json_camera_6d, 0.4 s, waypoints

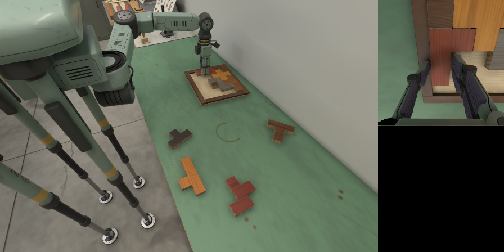R 84 -332 1030, 2 67 75, 30 71 -64, 42. Base. Camera 598, -2 -66 -75
{"arm": {"position": [0.084, -0.332, 1.030], "rotation": [0.953, -0.241, 0.184, 0.302, 0.706, -0.640], "gripper": 0.042}, "base": [0.000, 0.000, 0.000]}

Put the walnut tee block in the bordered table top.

{"arm": {"position": [0.109, -0.333, 0.977], "rotation": [0.991, -0.130, 0.023, 0.115, 0.765, -0.633], "gripper": 0.082}, "base": [0.000, 0.000, 0.000]}
